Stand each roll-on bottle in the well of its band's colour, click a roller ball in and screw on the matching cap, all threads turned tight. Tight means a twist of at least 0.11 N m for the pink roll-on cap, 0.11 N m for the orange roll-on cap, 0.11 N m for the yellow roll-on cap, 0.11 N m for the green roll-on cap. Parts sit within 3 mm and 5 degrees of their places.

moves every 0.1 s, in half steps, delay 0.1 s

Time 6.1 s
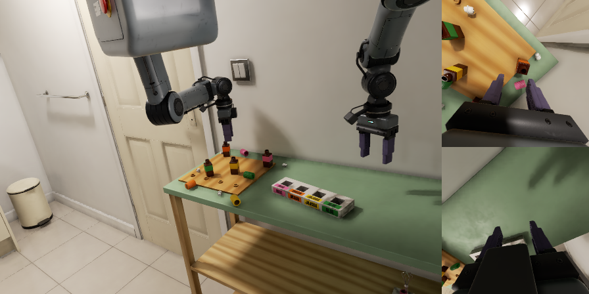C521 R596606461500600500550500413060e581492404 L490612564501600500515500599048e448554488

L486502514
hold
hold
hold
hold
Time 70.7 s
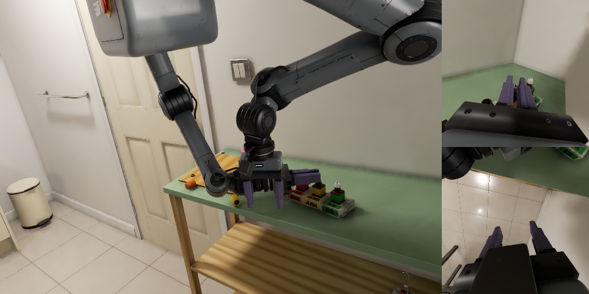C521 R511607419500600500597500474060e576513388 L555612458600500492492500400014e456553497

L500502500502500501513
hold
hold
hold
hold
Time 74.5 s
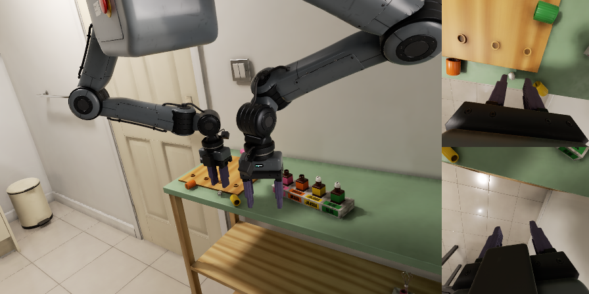C521 R511607419500600500597500474060e576513388 L480625487501600501580500440035e394540487

L501502508500500500500
L503500502500500500500
L501500498
hold
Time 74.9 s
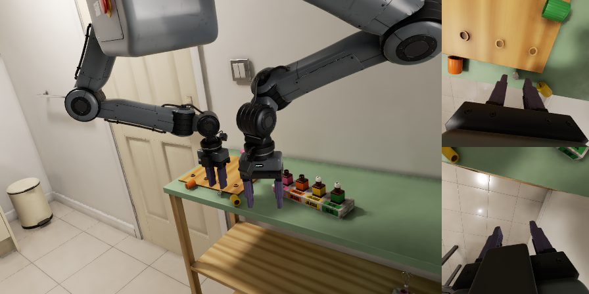C521 R511607419500600500597500474060e576513388 L479625487500600500581500441035e394540481

hold
hold
L502512501
L500526503
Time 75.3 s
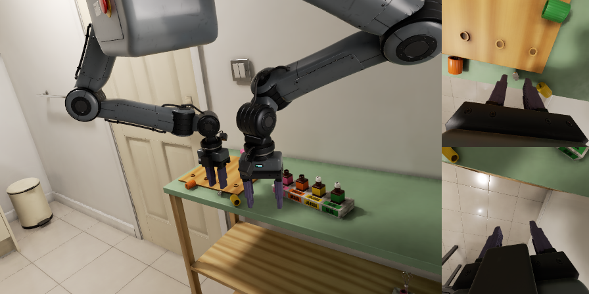C521 R511607419500600500597500474060e576513388 L479626488500600500581500441035e394540482

L500532503
L502532501500498500465
L500524500
L500514500
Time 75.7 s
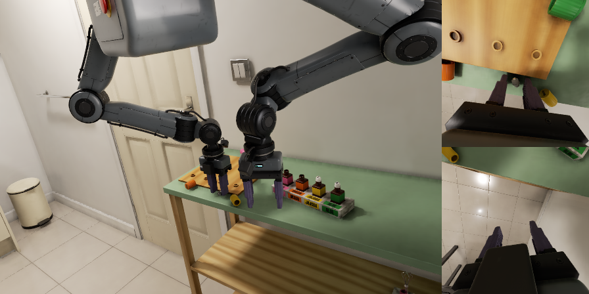C521 R511607419500600500597500474060e576513388 L479633488500600500581500442035e396542482

L499508502
hold
hold
hold
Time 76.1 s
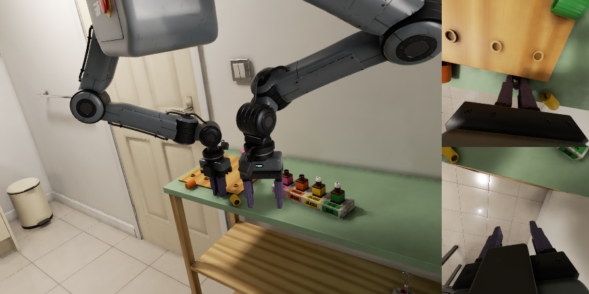C521 R511607419500600500597500474060e576513388 L479634488500600500581500442016e397542482

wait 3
L500490500
L503478500
L514472501
L530474504
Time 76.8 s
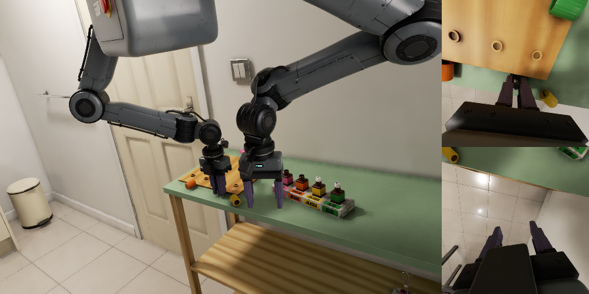C521 R511607419500600500597500474060e576513388 L479632488500600500581500442015e396542482

L552484505
L563498507
L551510507
L526516503
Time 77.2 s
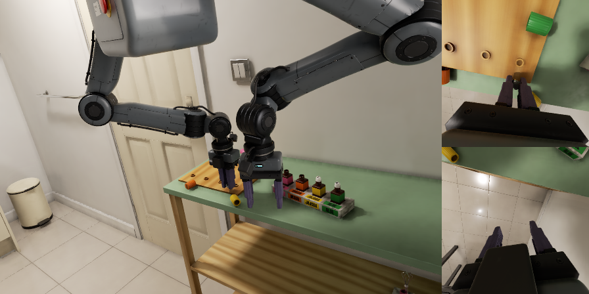C521 R511607419500600500597500474060e576513388 L489628489500600500581500442015e403546482

L507516501
L502512501
L500508500
L500502500
